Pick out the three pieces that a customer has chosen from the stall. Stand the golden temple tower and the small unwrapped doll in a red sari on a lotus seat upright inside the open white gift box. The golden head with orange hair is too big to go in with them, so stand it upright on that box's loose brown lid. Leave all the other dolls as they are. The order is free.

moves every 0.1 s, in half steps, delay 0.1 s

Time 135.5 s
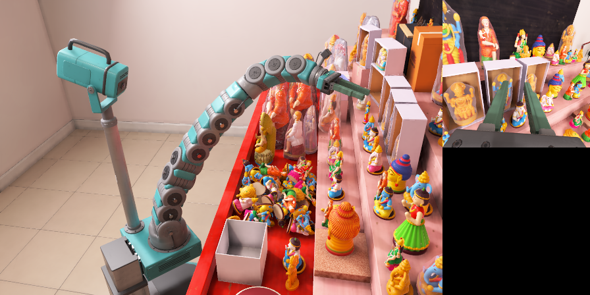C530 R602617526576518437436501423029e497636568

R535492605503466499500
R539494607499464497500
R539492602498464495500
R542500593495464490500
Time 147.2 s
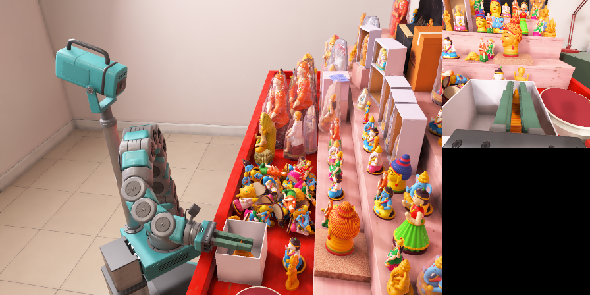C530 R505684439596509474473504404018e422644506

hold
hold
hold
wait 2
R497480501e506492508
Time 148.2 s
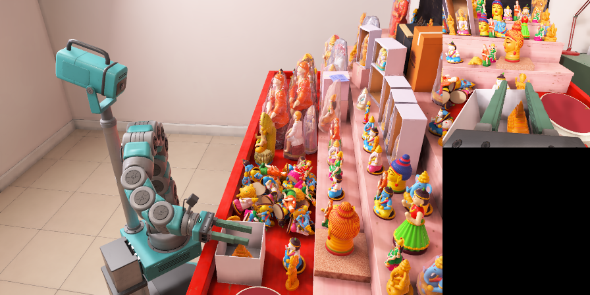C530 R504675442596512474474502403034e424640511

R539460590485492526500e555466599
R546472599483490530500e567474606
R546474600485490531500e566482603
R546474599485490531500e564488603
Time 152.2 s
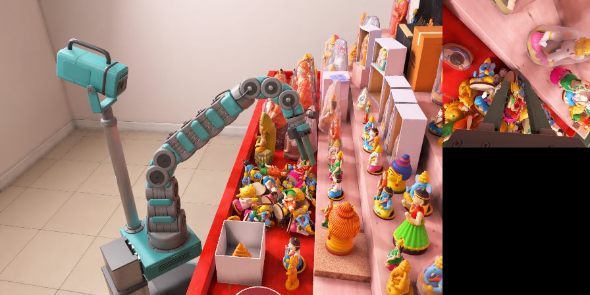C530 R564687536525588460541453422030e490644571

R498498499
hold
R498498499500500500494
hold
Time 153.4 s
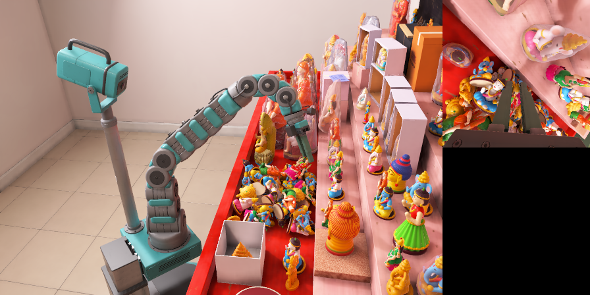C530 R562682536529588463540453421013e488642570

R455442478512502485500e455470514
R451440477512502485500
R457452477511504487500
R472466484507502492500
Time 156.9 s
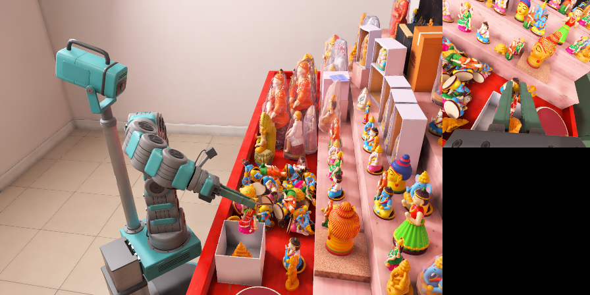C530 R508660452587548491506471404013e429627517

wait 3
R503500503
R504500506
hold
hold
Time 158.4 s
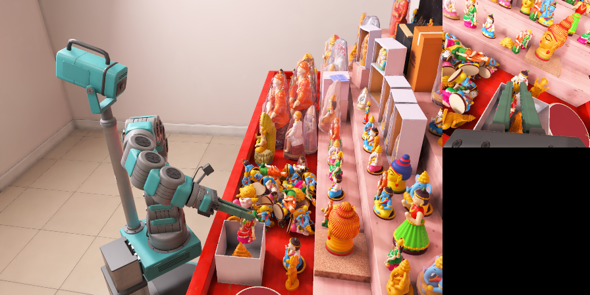C530 R506673454589546497508478403013e427631514

R501556503e499516489
R501540503500500500500e499512491
R499528502
R499522502
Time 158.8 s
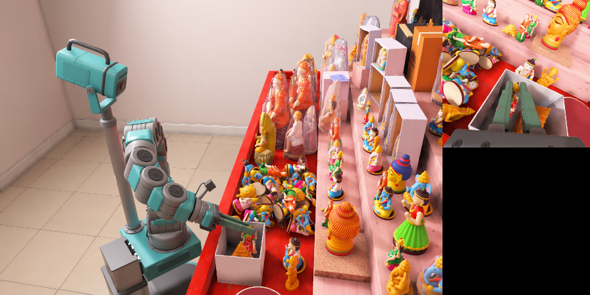C530 R507685454589546497508478403013e426634512

R501518503
hold
R501504503
R502504501
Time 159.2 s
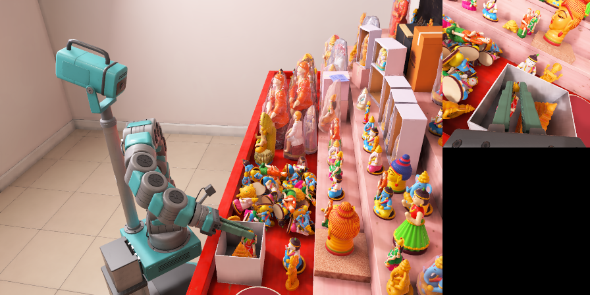C530 R506689454589545497508478403013e425635511

hold
R502500501500500500500
hold
hold
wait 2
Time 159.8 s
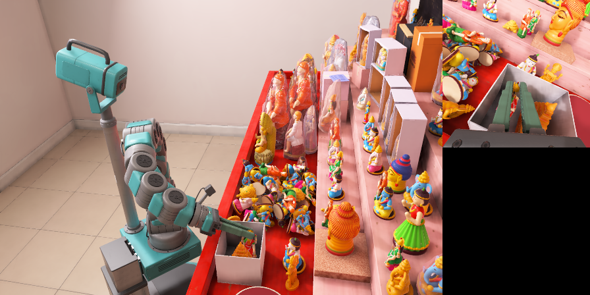C530 R506689454589545497508478403013e425636511

hold
hold
hold
R502500501500500500513
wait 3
R501498503
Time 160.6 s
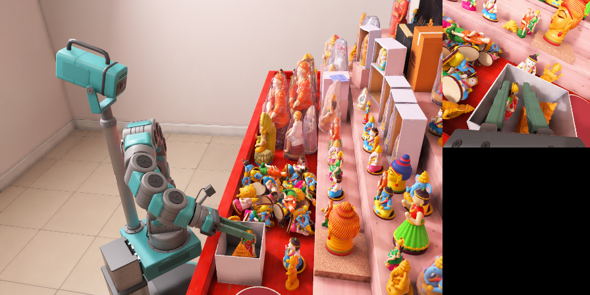C530 R506689454589545497508478403026e425636510

R495490502499500502500
R487480502
R478466503
R472454503500500500530
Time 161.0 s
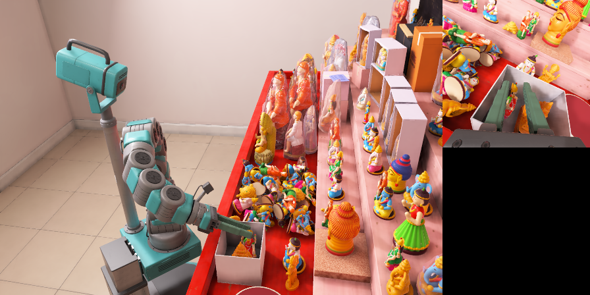C530 R504686454589546497508478403026e425635512

R461442501
R454432503
R454424503
R459424503e466482507
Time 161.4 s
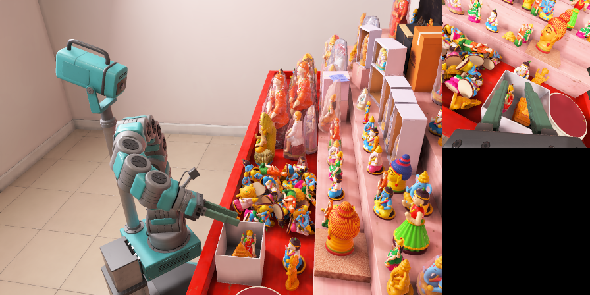C530 R495672455589546496508478403037e420631515

R468434502e470486502
R478454503e475492500
R489474502e482496498
R497490501e491500497
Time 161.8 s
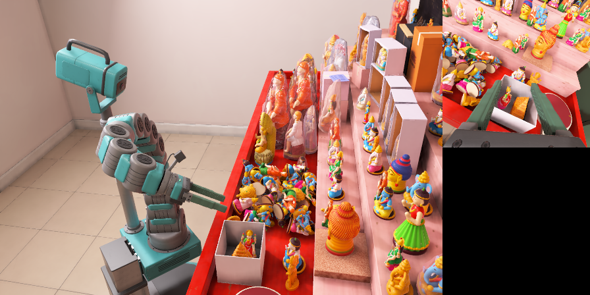C530 R489660455589546497508477403056e414628517

hold
hold
hold
hold
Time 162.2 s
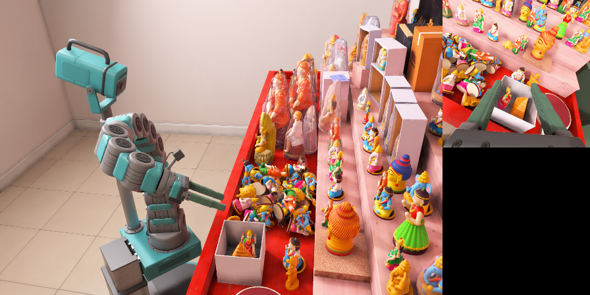C530 R488659455589546497508478403056e413627516

hold
hold
hold
hold
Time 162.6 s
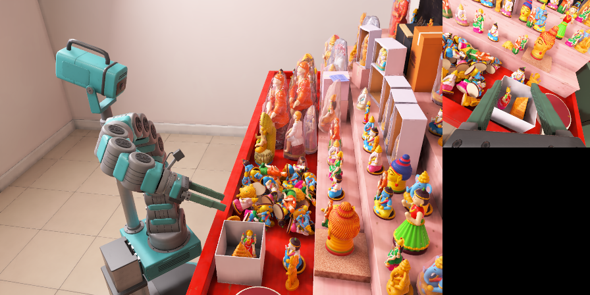C530 R488659455589546497508478403056e413628516

hold
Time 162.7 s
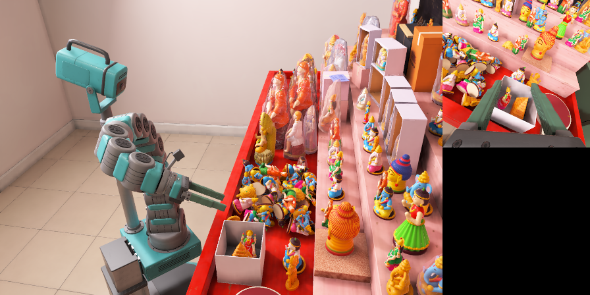C530 R488659455589546497508478403056e413628516

hold
hold
hold
hold
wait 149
done
